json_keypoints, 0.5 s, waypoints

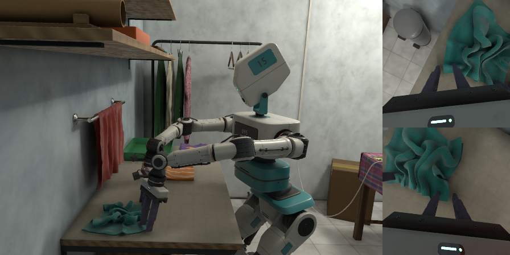R 633 -35 743, 21 5 -98, -3 -100 -6, 40. L 669 165 744, 22 -1 -98, 24 -97 6, 40. Base. Camera 920 1198 1349, -37 -90 -20, -93 38 3
{"right": {"points": [607.6, -41.6, 859.9, 633.9, -5.4, 744.6, 632.2, -65.4, 741.0]}, "left": {"points": [642.9, 165.6, 861.4, 676.5, 136.1, 746.1, 662.1, 193.9, 742.6]}, "base": [0.0, 0.0, 0.000]}

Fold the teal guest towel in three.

{"right": {"points": [608.8, -41.2, 850.0, 635.2, -5.0, 734.7, 633.4, -64.9, 731.1]}, "left": {"points": [643.3, 165.5, 854.2, 676.8, 136.0, 738.9, 662.5, 193.8, 735.4]}, "base": [0.0, -0.1, 0.000]}
